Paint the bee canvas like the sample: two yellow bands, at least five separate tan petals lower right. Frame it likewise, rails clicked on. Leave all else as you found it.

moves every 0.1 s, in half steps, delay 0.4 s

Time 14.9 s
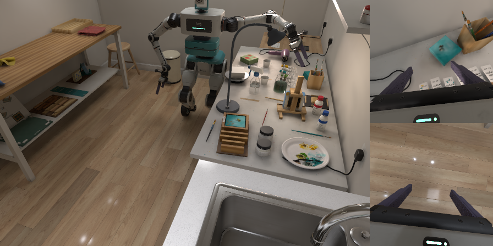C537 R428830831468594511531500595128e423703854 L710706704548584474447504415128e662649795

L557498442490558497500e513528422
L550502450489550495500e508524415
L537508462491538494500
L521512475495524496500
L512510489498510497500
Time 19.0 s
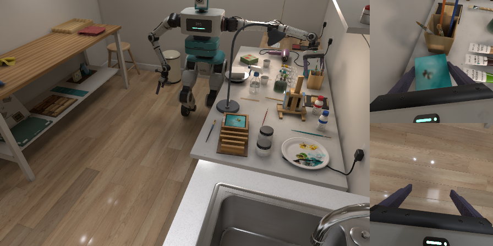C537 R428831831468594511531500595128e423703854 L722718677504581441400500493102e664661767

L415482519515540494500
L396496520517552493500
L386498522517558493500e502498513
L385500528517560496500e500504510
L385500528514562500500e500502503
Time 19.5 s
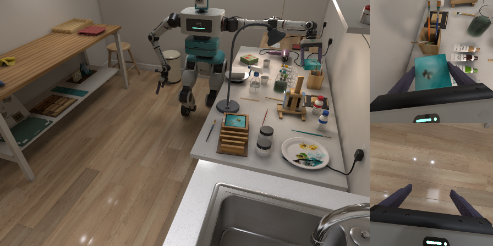C537 R428831831468594511531500595128e423703854 L712702684500584446400503505102e665658776

L386502530513562501500
L384502531510564503500
L384502534509564506500
L387502534506564508500e503506493
L387500534504564512500e499510491
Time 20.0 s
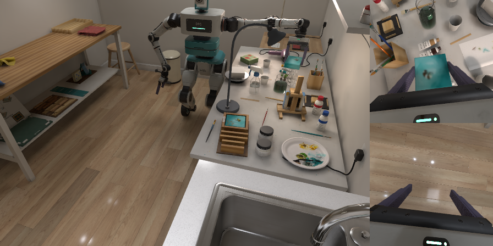C537 R428830831467594511531500595128e423703854 L682701691480591464418504557102e665657781

L386500537502566513500e499510488
L386500540500566517500e500510483
L387502539498566521500
L393502537496562522500
L404508534495554521500
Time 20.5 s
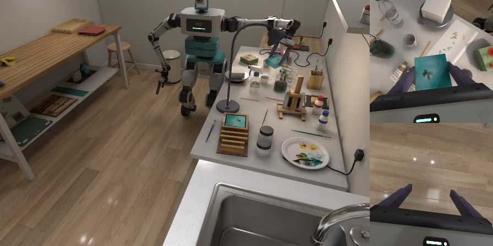C537 R428830831468594511531500595128e423704854 L651701700461591488464497593102e665658781

L427536525497536517500
L450564516500518510500
L471572508499508506500
L487564502
L496548501e499506498
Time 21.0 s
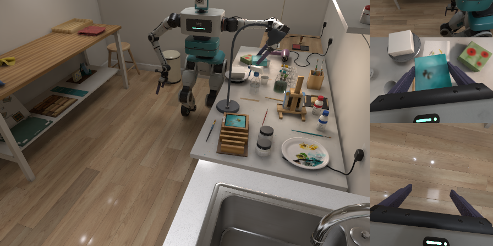C537 R428831831468594511531500595128e423703854 L622705711445583513521499598102e665659776

L498534501
L500520500
L502512499
hold
hold
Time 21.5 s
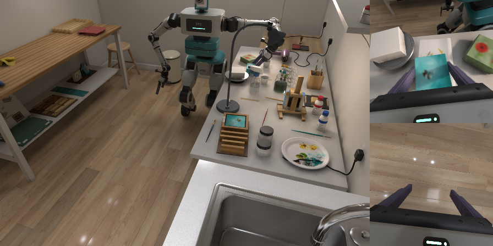C537 R428831831468594511531500595128e423704854 L618721712444581514525500597102e665659777

hold
L502506499499498498518
hold
L500504500499500498500
hold
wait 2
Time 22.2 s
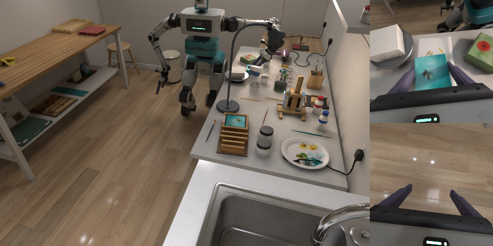C537 R428831831468594510531500595128e423703854 L618722712443581515524500597102e665659776

L502494499
L502482499
L499464498500500500504
L497444500
L493426497
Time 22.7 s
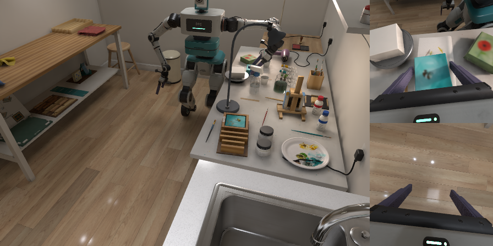C537 R428831831468594511531500595128e423703854 L618722712444582514524500597120e665659776

L487412495
L475412489502498499503e499504474
L464422484503496498500
L448446478505494494491
L429476469506488488500
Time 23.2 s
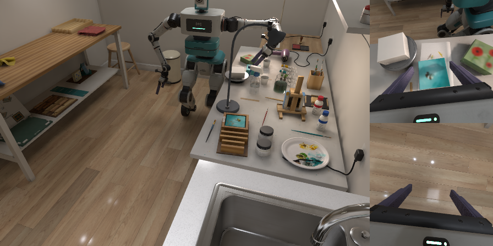C537 R428830831468594511531500595128e423703854 L618710711444582514524500597120e665659776

L414496463507482485483
L408504460507480485500
L408506457506478484492
L408504457507478483500
L409502459506478484492
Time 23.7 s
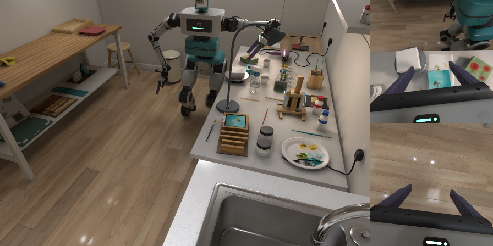C537 R428831831468594511531500595128e423703854 L605693706448585513518496598115e664658765

L408502457504478485500
L408502457504478485492e437484408
L408502457504476485500e431478414
L411498458504476485492
L411498458503476483500
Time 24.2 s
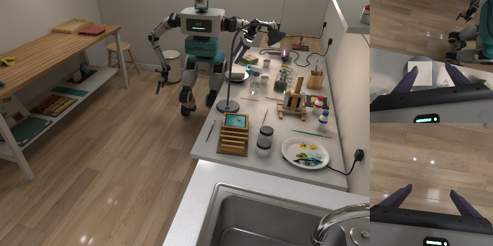C537 R428831831468594511531500595128e423703854 L580694695461591510498488599091e655655741

L410498456501476484492
L408496457500476486500
L408496457500476486492
L410494456500476486500
L411494455498476484492
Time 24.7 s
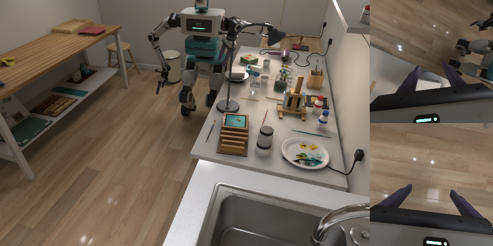C537 R428830831468594511531500595128e423703854 L555694683474596508474485595075e634650716

L410492456497476485500
L411492458497476485492
L413490457497478485500
L426492462496480488497
L446494472495486493500
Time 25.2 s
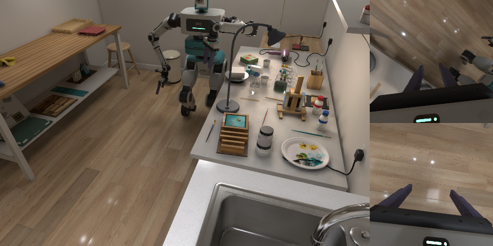C537 R428830831468594511531500595128e423703854 L527693670489599504449491586051e596642702

L471496484498492497500
L490498493
hold
hold
hold
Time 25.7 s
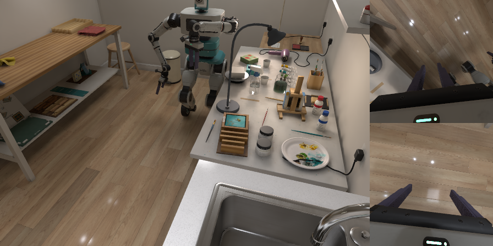C537 R428831831468594511531500595128e423703854 L509691662499600501435499576040e569639704

B501500500
B504500500
B509500500
B514500501
B519500501
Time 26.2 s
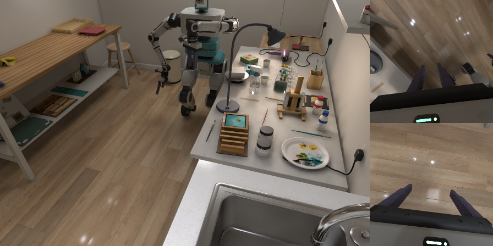C537 R428831831468594511531500595128e423703854 L507690661500600500434500575040e566639705

B523500500
B527500500
B532500501
B536500501
B540500501
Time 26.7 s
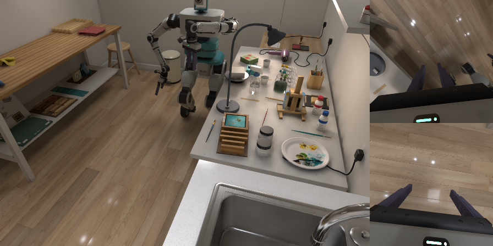C537 R426831826467594510531500595128e421703848 L506690655500600500434500575040e564638700

B544500501
L499500498 B548500501
B551500501
B554500502
B558500502
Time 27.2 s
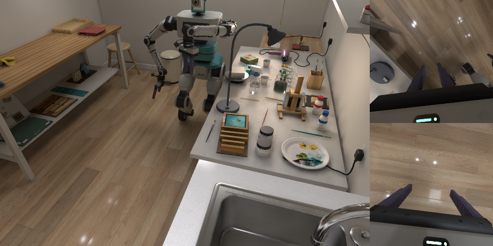C537 R420831808467594510531500595128e415703831 L501690638500600500433500575040e559639683

B561500502
B563500501
B565500501
B567500502
B569501502
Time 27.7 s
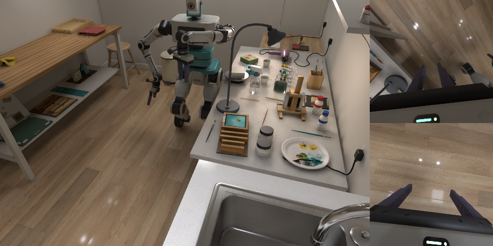C537 R411831780467594510530500595128e406703802 L492690610500600500433500574040e550638655

B571501502
B573500502
B573500502
B573500502
B574500502
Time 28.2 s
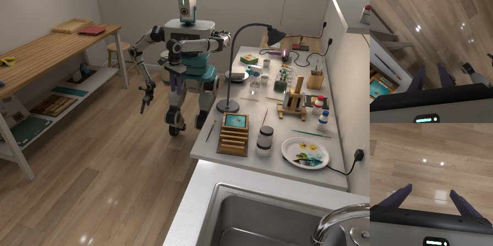C537 R398831741467594510530500595128e392703759 L481690571500600500433500574040e537638613

B574500502
B574500501
B573500501
B573500502
B571500502
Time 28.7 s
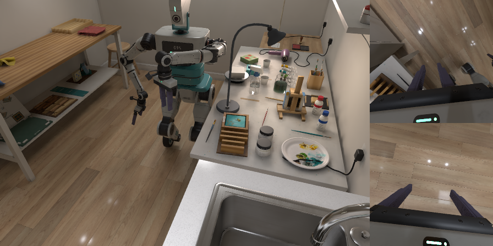C537 R386831701467594510529500596128e379703719 L470690532500600500432500573040e526638575

B570500502
B568500502
B566500502
B563500501
B561500501
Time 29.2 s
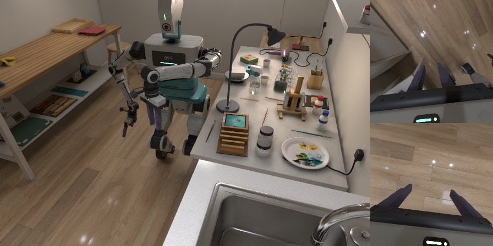C537 R374831662467594510528500596128e367703681 L459690494500600501431499573040e514638537

B559500502
B556500502
B552500501
B548500501
B545501501
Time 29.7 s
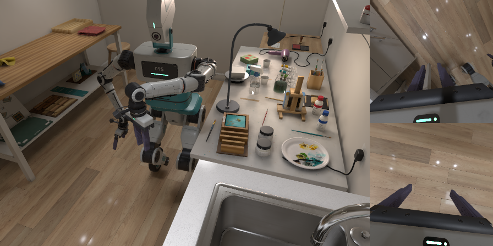C537 R364831631467594509528500596128e359703653 L450690463500600500431499572040e507638510

B541501501
B537500501
B533499501
B528500501
B524500501
